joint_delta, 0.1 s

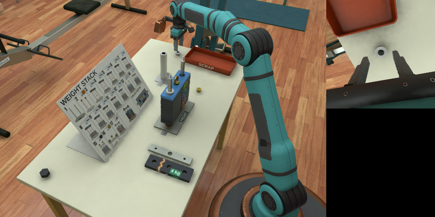R joints -6 32 71 0 77 -34, 961 87 59, 0 0 -100, -64 77 0, 52. Base. Camera -282 629 914, 67 -24 -71, -34 -94 0

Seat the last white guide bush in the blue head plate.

R500502510502487499500 B500500500
